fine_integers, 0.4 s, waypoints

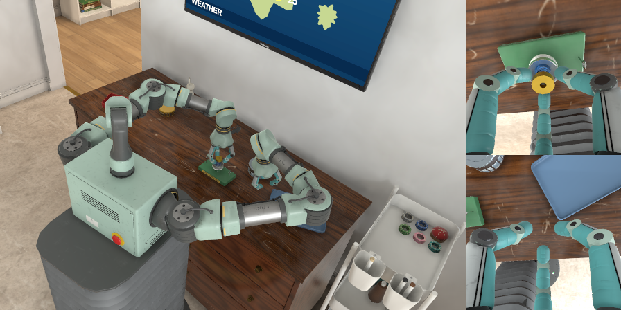R 480 -262 170, 31 -3 -95, -65 -73 -19, 34, tips 0 -25 146, 22 13 147, -22 12 147. L 555 -14 90, 0 0 -100, 26 -97 0, 34, tips 0 25 146, 20 -14 146, -23 -12 146. Base. Camera -579 -641 1216, 68 34 -65, 53 -84 12
48007,-26245,16981,-28054,11092,-4693,3370,0,-2477,14650,2166,1255,14654,-2157,1213,14671,55496,-1381,9003,-31148,-4064,-54,3394,0,2518,14618,1985,-1392,14646,-2272,-1156,14613,0,0,0

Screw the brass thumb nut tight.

48024,-26240,16970,-28049,11092,-4684,3403,0,-2486,14649,2232,1305,14651,-2085,1189,14666,54887,-1098,13131,-31624,-4032,-1294,7011,0,4318,14618,3690,-2194,14658,-3772,-2156,14613,0,29,0
